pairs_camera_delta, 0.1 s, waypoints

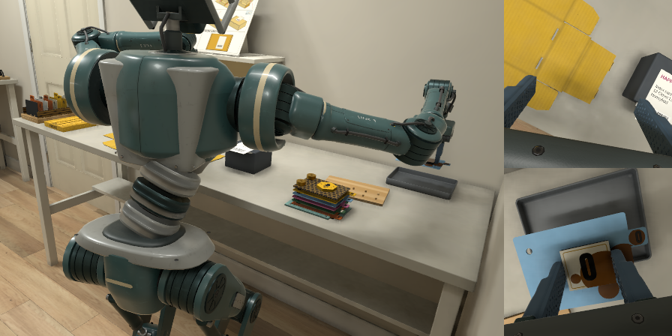R 526 -34 1136, 10 84 54, 82 24 -53, 51. L -182 -213 1230, 7 74 67, 95 15 -27, 110. Base. Camera 1251, 5 -93 -35

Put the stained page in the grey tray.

R: position x=-1 y=+0 z=+0 rotation rx=+0.0 ry=-0.3 rz=-0.1 grip=-9 | L: position x=+0 y=+1 z=-1 rotation rx=-0.6 ry=-0.1 rz=+0.0 | base forward=-3 left=-12 turn_left=+0.7
